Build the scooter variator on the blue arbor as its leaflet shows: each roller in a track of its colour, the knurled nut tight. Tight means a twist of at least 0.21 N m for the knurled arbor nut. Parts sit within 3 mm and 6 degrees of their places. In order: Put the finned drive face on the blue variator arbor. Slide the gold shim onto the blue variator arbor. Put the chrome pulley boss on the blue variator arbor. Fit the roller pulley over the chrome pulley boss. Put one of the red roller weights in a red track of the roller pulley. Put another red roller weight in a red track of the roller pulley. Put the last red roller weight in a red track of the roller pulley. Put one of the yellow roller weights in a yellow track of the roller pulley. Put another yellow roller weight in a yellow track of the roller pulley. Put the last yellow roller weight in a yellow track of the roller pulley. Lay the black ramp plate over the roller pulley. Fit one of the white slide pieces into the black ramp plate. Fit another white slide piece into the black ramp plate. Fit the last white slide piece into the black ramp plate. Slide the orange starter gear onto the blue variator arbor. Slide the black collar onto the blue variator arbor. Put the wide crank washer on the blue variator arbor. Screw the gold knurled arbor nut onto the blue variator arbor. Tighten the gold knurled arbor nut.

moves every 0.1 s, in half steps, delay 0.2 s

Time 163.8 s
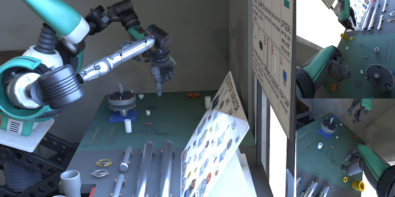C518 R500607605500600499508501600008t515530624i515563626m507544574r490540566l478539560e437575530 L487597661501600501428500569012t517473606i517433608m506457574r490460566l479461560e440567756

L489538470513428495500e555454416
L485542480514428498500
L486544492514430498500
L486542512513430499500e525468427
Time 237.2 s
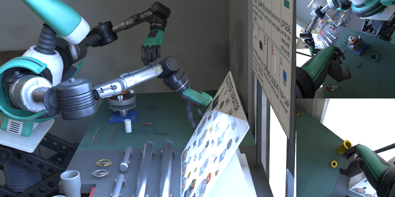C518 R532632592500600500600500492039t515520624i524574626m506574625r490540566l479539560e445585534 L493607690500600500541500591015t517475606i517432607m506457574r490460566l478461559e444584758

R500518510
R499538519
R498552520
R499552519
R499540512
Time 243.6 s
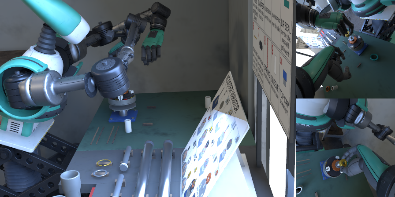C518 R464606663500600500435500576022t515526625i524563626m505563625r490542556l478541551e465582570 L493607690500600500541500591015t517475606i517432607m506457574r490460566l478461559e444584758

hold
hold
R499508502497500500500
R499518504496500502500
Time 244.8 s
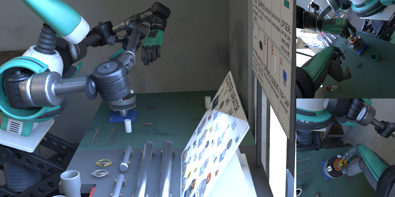C518 R464612664499600498435501576022t515526625i524563626m507563626r490543556l478541551e466585571 L493607690500600500541500591015t517475606i517432607m506457574r490460566l478461559e444584758

R498506499
R500506500
R500504500500504500500
R500502500500524500500
R500502500500546500500e487482463
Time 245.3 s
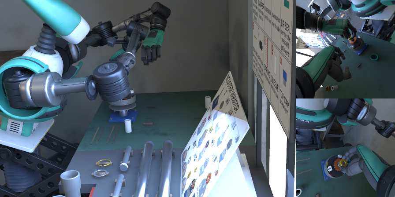C518 R464613664499600498435501576022t515526625i524563626m507563626r490543556l478541551e466586570 L493607690500600500541500591015t517475606i517432607m506457574r490460566l478461559e444584758

R501502498498572499500
R503502500498592499500
R503502500500602500500e466438451
R501502498500602500500
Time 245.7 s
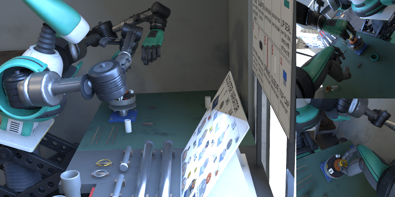C518 R464613664498600498463502593022t514526625i524563626m507563626r490543556l478541551e463582563 L493607690500600500541500591015t517475606i517432607m506457574r490460566l478461559e444584758

R501502498500602500500
R501500498500598500500
R501500498501576498500
R501502498501540498500
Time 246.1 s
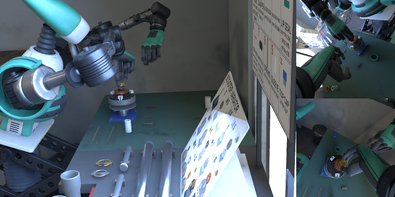C518 R464613664497600499538502593022t514526625i524563626m507563626r490543556l478541551e456567556 L493607690500600500541500591015t517475606i517432607m506457574r490460566l478461559e444584758

Rt504521494i498488496m499493497
R500500500
hold
hold
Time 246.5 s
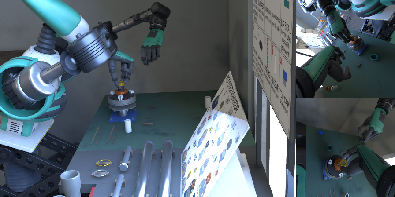C518 R464613663498600501567500574022t515526625i524563626m507563625r490543556l478541551e454560559 L493607690500600500541500591015t517475606i517432607m506457574r490460566l478461559e444584758

Rt502516496i499491497m500495498
Rt501505499i500497499m500498499
Rt500499500i500501500m500501500
Rt500499500i499501500m500501500
Rt500499500i499502500m500502500
Rt500498500i500502500m500503500
Rt500495500i500507500m500506500r500499501l500499501
R500500500t500492499i500511499m500510500r500499502l501498503
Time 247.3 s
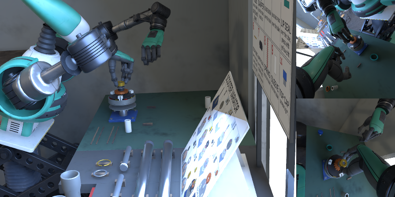C518 R464613663497600501567501574026t515523625i524565626m506565625r490543556l478541551e454560559 L493607690500600500541500591015t517475606i517432607m506457574r490460566l478461559e444584758

Rt500495499i500509499r500498506l500498505
Rt500499500r500499504
Rt500501500i500501500l500500502
Ri500499500r500498503l501500502
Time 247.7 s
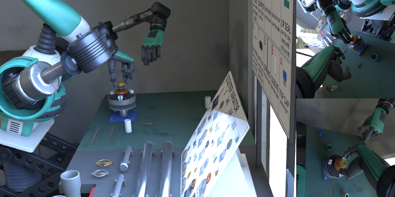C518 R464613663497600501567501574043t515517624i524575626m506574625r490541559l479539554e454560559 L493607690500600500541500591015t517475606i517432607m506457574r490460566l478461559e444584758

R498500499500498500500t500501500i500499500r500498503
R497504500498486499500r500499503e500502497
R497508500498474496500l500500502
R500506500498468496500r500501501
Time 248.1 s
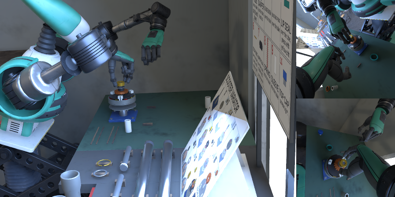C518 R464613663497600501567501574043t515518624i524575625m506575625r490539563l479539557e454560559 L493607690500600500541500591015t517475606i517432607m506457574r490460566l478461559e444584758

R500502500500464497500r500501501l500500502
R500500500500462500500r500501501
R498498499500464500500
R498500499500470500500r500500501
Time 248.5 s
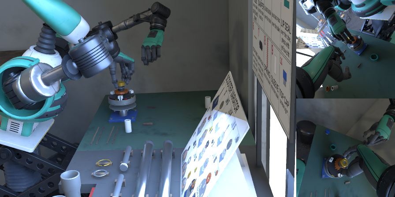C518 R464615664500600499548501588042t515518625i524575625m506575625r490540565l479539559e455564557 L493607690500600500541500591015t517475606i517432607m506457574r490460566l478461559e444584758

R500500500502476501500e503514495
R500500500502486501500
hold
hold
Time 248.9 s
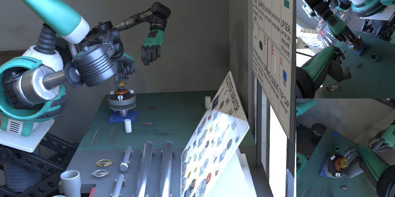C518 R464615663500600500526500596042t515518625i524575625m506575625r490540566l479539560e457569555 L493607690500600500541500591015t517475606i517432607m506457574r490460566l478461559e444584758

hold
hold
R490496517510496497500
R481492533522490494500
R486490534526488494500
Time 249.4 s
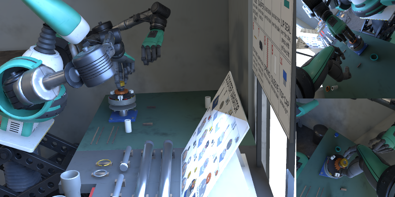C518 R464615663500600500524500597042t515518625i524575625m506575625r490540566l479539560e457569555 L493607690500600500541500591015t517475606i517432607m506457574r490460566l478461559e444584758

R499492529526488494500
R507496527518488496500t500509499
R511498525508488499500t496512499
R518500520503488500500t493513499
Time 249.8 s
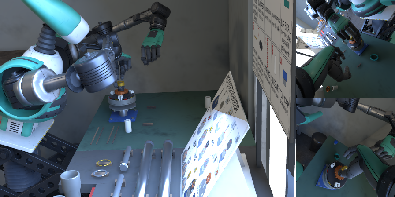C518 R461613670503599517516483597051t518509625i524575625m506575625r490540566l479539560e458574554 L493606689500600500541500591015t517475606i517432607m506457574r490460566l478461559e444584758

R523500509500488500500t491510499
R523500499500486500500t490505499
R517502490500486500500t493499499
R513502482500488500500t495496500
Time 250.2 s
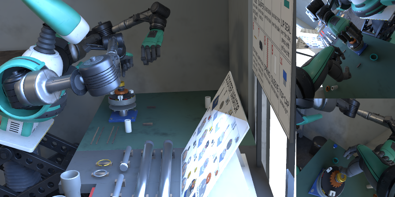C518 R464613675502598520508480598036t518525624i524575625m506575625r490540566l479539560e460577557 L493607690500600500541500591015t517475606i517432607m506457574r490460566l478461559e444584758

R507502480500488500500t498493501
R499500477500488500500t499490502e493510485
R492502477500488500500t502488502
R482502480500488500500t504487502
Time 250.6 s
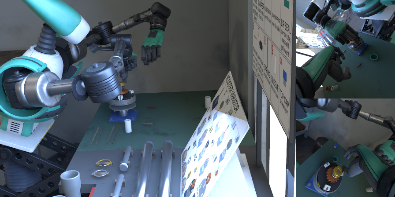C518 R467613672500598521499479598032t510529622i524575625m506575625r490540566l479539560e460582556 L493607690500600500541500591015t517475606i517432607m506457574r490460566l478461559e444584758

R476502485499488502500t507487502
R470502493499488502500t511490502
R469502505499488502500t514496501
R473502513499488502500t514502501
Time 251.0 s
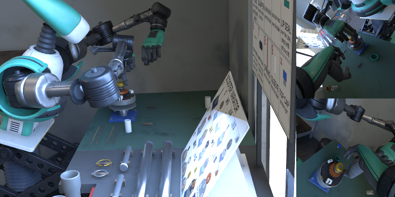C518 R465613668498598521490479597044t505516624i524575625m506575625r490540566l479539560e459584553 L493607690500600500541500591015t517475606i517432607m506457574r490460566l478461559e444584758

R479502519500488500500t512509500
R487500525500488500500t507513500
R497500525502488501500t501515499
R505500521502488501500t499514499
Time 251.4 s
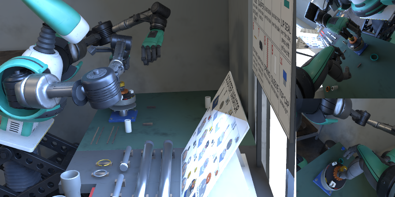C518 R460613669496598520481480596055t520505625i524575625m506575625r490540566l479539560e460585555 L493607689500600500541500591015t517475606i517432607m506457574r490460566l478461559e444584758

R511500515500488500500t494510499
R519500508500488500500t492506500
R520500500500488500500t490502500
R520502490500488500500t491496501
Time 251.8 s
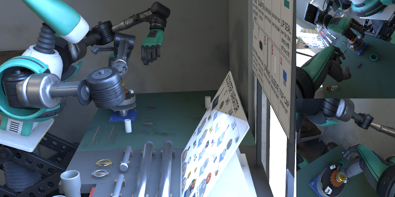C518 R460613674494598519472480594038t525522623i524575625m506575625r490540566l479539560e463587561 L493607690500600500541500591015t517475606i517432607m506457574r490460566l478461559e444584758

R514502483500488500500t491492501e500508497
R509502477500488500500t493488502e497506490
R501502474500488500500t496485502
R493502475500488500500t500482503
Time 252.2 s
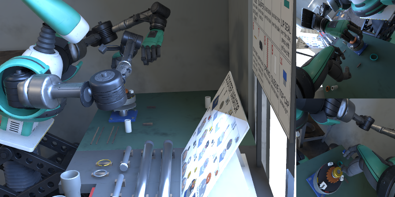C518 R463613673492598519464480591030t515531622i524575625m506575625r490540566l479539560e464589563 L493607690500600500541500591015t517475606i517432607m506457574r490460566l478461559e444584758

R485504477500488500500t505481502
R476504483499488502500t508483502
R471502492499488502500t512490501
R470500503497488500500t514499501
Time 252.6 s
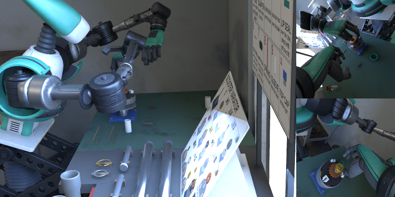C518 R463613668491598519456479587042t503518623i524575625m506575625r490540566l479539560e463591561 L493607690500600500541500591015t517475606i517432607m506457574r490460566l478461559e444584758

R475500511499488502500t513506501
R480502518500488500500t510511501
R486502522500488500500t504515500
R496500522500488500500t500517500
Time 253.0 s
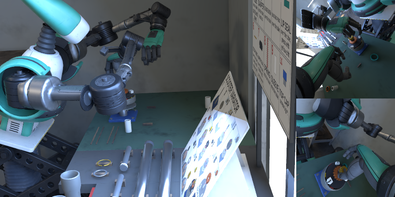C518 R458613668489598517448480583058t517502624i524575625m506575625r490540566l479539560e464592562 L493607689500600500541500591015t517475606i517432607m506457574r490460566l478461559e444584758

R505500521502488501500t497516499
R513500517502488501500t494512499
R520502510500488500500t491506500e506498522
R523502499500488500500t490500501
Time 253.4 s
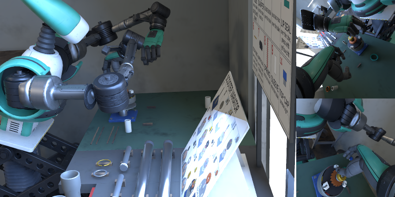C518 R456613671488598516441479578041t528519624i524575625m506575625r490540566l479539560e465593568 L492606689500600500541499591015t517475606i517432607m506457574r490460566l478461559e444584758

R523502489500488500500t488495501
R516502482500486500500t488490501
R510502475498486499500t490485502
R504502474498488499500t495482502
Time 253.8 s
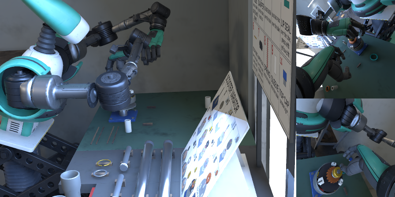C518 R460613672486598515435479573028t519533622i524575625m506575625r490540566l479539560e466593571 L493607690500600500541500591015t517475606i517432607m506457574r490460566l478461559e444584758

R497504473500488500500t501479503
R486504475499488502500t504481502
R477504481497488500500t512485502
R473502493497488500500
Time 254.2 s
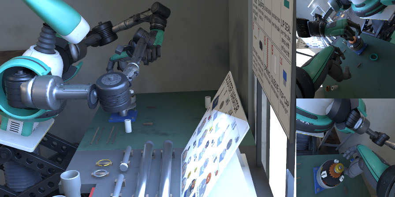C518 R461613668485598515428479566037t502523622i524575625m506575625r490540566l479539560e466594571 L493607690500600500541500591015t517475606i517432607m506457574r490460566l478461559e444584758

R472500502499488502500t515502502
R473500510499488502500t513509501e502496514
R478502516500488500500t510515501
R488502521500488500500t503520500
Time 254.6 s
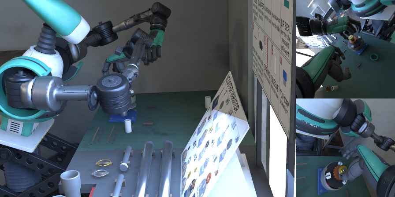C518 R457614665484598512422480560060t512501624i524575625m506575625r490540566l479539560e466595571 L493607689500600500541500591015t517475606i517432607m506457574r490460566l478461559e444584758

R495502524500488503500t499520500
R505500521502488501500t492518499
R514500518500488500500t489511499
R521502508500486500500t488503500
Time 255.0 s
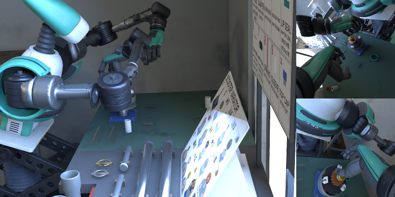C518 R454614668482598510418479553045t530515624i524575625m506575625r490540566l479539560e467595576 L493607689500600501541499591015t517475606i517432607m506457574r490460566l478461559e444584758

R523502499500486500500t490496501
R521502488500488500500t490491502
R518502481500488500500t492487502
R512502477498488499500t496484502
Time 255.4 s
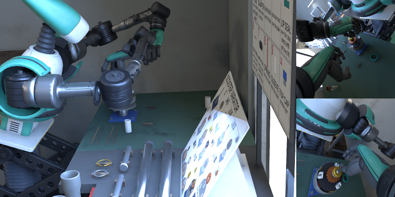C518 R457614670481598509413479544028t518532622i524575625m506575625r490540566l479539560e468595582 L493607690500600500541500591015t517475606i517432607m506457574r490460566l478461559e444584758

R506502475498490499500t502481503
R502502480498494499500t505480503
Rt512481503
Rt516487502
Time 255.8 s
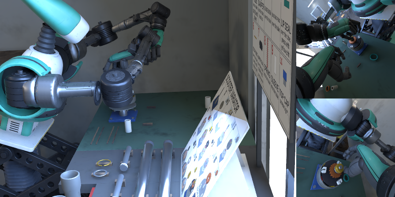C518 R460614667481598508409479537033t503528622i524575625m506575625r490540566l479539560e468595582 L493607690500600500541500591015t517475606i517432607m506457574r490460566l478461559e444584758

Rt515496501
Rt510502500
Rt505506500
Rt503508500
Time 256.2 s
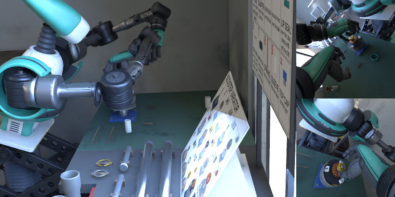C518 R460614665481598507409480536053t516507625i524575625m506575625r490540566l479539560e468595581 L493607689500600500541500591015t517475606i517432607m506457574r490460566l478461559e444584758

Rt501510500
Rt500512500
Rt499513500
Rt499514499
